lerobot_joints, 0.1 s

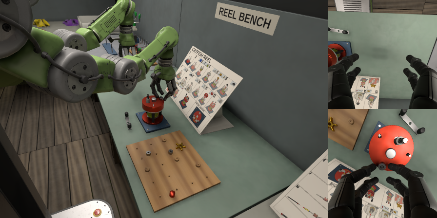R joints -38 41 15 46 134 128 50, 536 156 129, 0 0 -100, -54 84 0, 25, tips 18 -21 146, 18 20 145, -18 17 146, -18 -17 146. L joints 29 -15 84 47 114 155 -5, 446 401 203, 0 0 -100, -1 100 0, 108, tips 18 62 147, 18 -62 146, -18 -62 147, -18 62 147. Torso joints 780. Base. Camera 191 -527 588, 38 73 -57, 90 -42 6
{"right_j1.pos": -37.9, "right_j2.pos": 40.5, "right_j3.pos": 15.1, "right_j4.pos": 46.5, "right_j5.pos": 134.4, "right_j6.pos": 127.5, "right_j7.pos": 49.9, "right_grip.pos": 20, "right_thumb_x.pos": 18.3, "right_thumb_y.pos": -20.7, "right_thumb_z.pos": 145.7, "right_index_x.pos": 18.4, "right_index_y.pos": 20.3, "right_index_z.pos": 145.4, "right_middle_x.pos": -18.4, "right_middle_y.pos": 16.7, "right_middle_z.pos": 145.8, "right_ring_x.pos": -18.4, "right_ring_y.pos": -17.2, "right_ring_z.pos": 145.9, "left_j1.pos": 29.1, "left_j2.pos": -15.3, "left_j3.pos": 84.0, "left_j4.pos": 47.0, "left_j5.pos": 113.6, "left_j6.pos": 155.5, "left_j7.pos": -5.1, "left_grip.pos": 86, "left_thumb_x.pos": 18.1, "left_thumb_y.pos": 62.4, "left_thumb_z.pos": 146.8, "left_index_x.pos": 18.4, "left_index_y.pos": -61.9, "left_index_z.pos": 146.4, "left_middle_x.pos": -18.4, "left_middle_y.pos": -62.1, "left_middle_z.pos": 146.8, "left_ring_x.pos": -18.4, "left_ring_y.pos": 61.5, "left_ring_z.pos": 146.8, "t1.pos": 780.0, "forward.pos": 0.0, "left.pos": 0.0, "turn_left.pos": 0.0}

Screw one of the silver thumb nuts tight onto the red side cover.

{"right_j1.pos": -38.5, "right_j2.pos": 39.4, "right_j3.pos": 17.5, "right_j4.pos": 45.0, "right_j5.pos": 134.7, "right_j6.pos": 127.2, "right_j7.pos": 30.5, "right_grip.pos": 18, "right_thumb_x.pos": 18.1, "right_thumb_y.pos": -19.7, "right_thumb_z.pos": 146.5, "right_index_x.pos": 18.4, "right_index_y.pos": 20.0, "right_index_z.pos": 146.3, "right_middle_x.pos": -18.4, "right_middle_y.pos": 19.0, "right_middle_z.pos": 146.7, "right_ring_x.pos": -18.4, "right_ring_y.pos": -19.0, "right_ring_z.pos": 146.9, "left_j1.pos": 29.1, "left_j2.pos": -15.4, "left_j3.pos": 84.1, "left_j4.pos": 47.1, "left_j5.pos": 113.6, "left_j6.pos": 155.5, "left_j7.pos": -5.1, "left_grip.pos": 86, "left_thumb_x.pos": 18.7, "left_thumb_y.pos": 62.7, "left_thumb_z.pos": 146.5, "left_index_x.pos": 18.4, "left_index_y.pos": -61.8, "left_index_z.pos": 147.2, "left_middle_x.pos": -18.4, "left_middle_y.pos": -61.7, "left_middle_z.pos": 147.1, "left_ring_x.pos": -18.4, "left_ring_y.pos": 62.2, "left_ring_z.pos": 146.7, "t1.pos": 780.0, "forward.pos": 0.2, "left.pos": 0.2, "turn_left.pos": 0.0}
